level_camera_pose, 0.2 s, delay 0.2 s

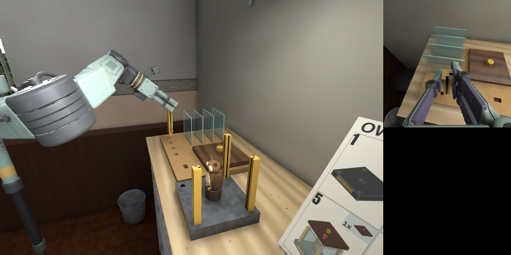R -86 184 745, 69 64 34, 45 0 -90, 15. Base. Camera 378, 0 35 94, 100 1 0
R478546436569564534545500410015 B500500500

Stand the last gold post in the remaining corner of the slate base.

R482537423555565553569500428007
